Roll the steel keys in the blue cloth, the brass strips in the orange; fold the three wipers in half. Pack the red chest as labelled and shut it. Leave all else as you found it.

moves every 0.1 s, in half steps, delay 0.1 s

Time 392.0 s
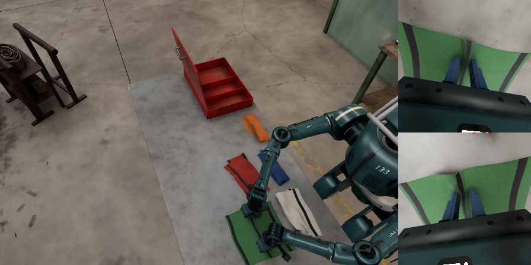C551 R553827376499600499594501533017e587758442 L565827338500600500406500467017e634758312

L501510498501500498497
R500510500500500500497 L501510498501500498494
L501510498500500500496
R499508502500500500497 L502508501500500500497
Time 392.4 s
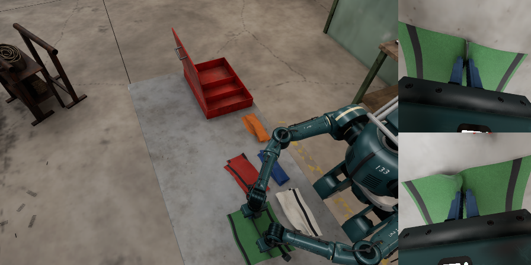C551 R553827375499600500594501533008e587758441 L565827338499600500406499467008e634758311

hold
L501508498501500498497
R499508502501500498500
hold
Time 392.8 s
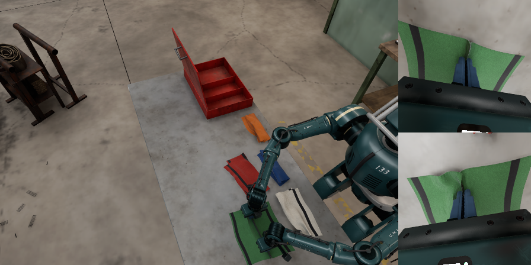C551 R553827375499600499594501533002e587758442 L565827338500600500406500467002e634758311

R499506502
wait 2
R497502501 L503502499
R499496502 L503496499
R500488500 L502488501
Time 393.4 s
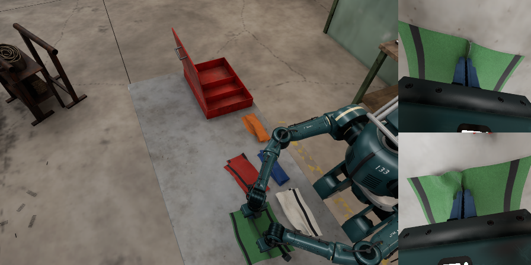C551 R553826376500600500594500534002e587758442 L565827338500600500406500467002e634758311

R500480500 L502480501
R500478500 L502478501
R501478503 L504478501
R502474505 L505474504
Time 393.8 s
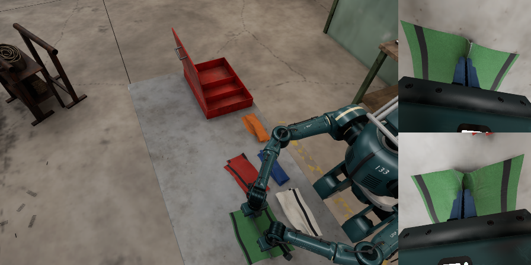C551 R553822376500600500594500533002e586756443 L566822338500600500406500467002e634755310

R504468508 L507468509
R505464515 L510462514
R508460520e493470525 L512460519
R509456522 L512456521e499472496
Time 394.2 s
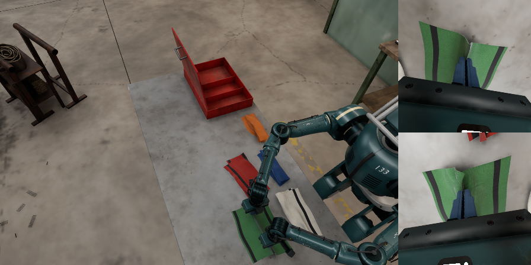C551 R554814379500600500594500534002e585751447 L568814341500600500406500467002e635752309

R512454526 L513456524
R514454526 L510454525
R513456528501502498500 L508456526
R518454528501510498500 L506454525500510500500
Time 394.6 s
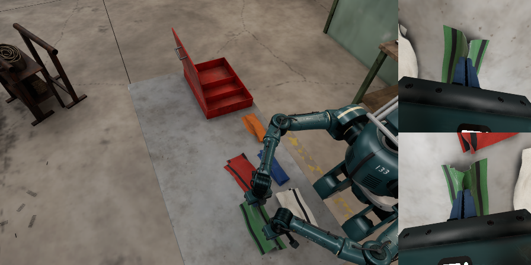C551 R557805383500600500594500533002e585745455 L570805346500600500406500467002e635746309

R522452529500518500500 L504454525500518500500
R525452530500522500500 L503452522500520500500
R529454532500522500500 L502452524500522500500
R533456533502520501500 L499454525500522500500
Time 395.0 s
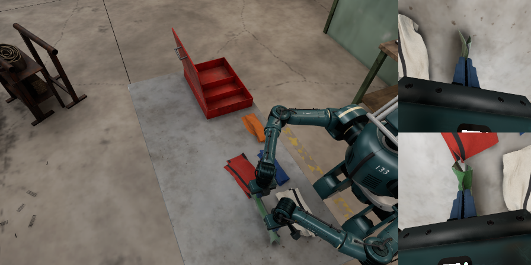C551 R563793391500600499598500518002e585740464 L571793352500600500402500481002e634741311

R534460531501522498500 L497462527498522499500e489474524
R534466529501526498500 L494468528500526500500
R534472529500530500500 L494472528500530500500
R536474530500530500500 L492474529500532500500
